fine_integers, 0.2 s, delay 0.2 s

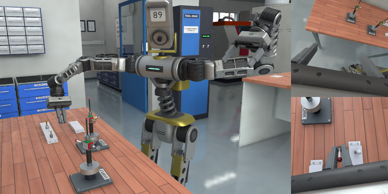R 527 -247 93, 19 51 -84, 98 -19 10, 12. L 239 491 400, 61 -29 -74, -37 -93 6, 110. Base. Camera 1138 839 486, -73 -64 -23, -66 75 -1
52749,-24735,9318,-21132,-17886,-7183,1177,23881,49124,40007,27194,-4819,10315,11000,0,0,0

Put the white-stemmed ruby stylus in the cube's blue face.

50188,-19942,11054,-17623,-16711,-11963,926,23890,49124,39999,27200,-4818,10312,11000,0,0,3
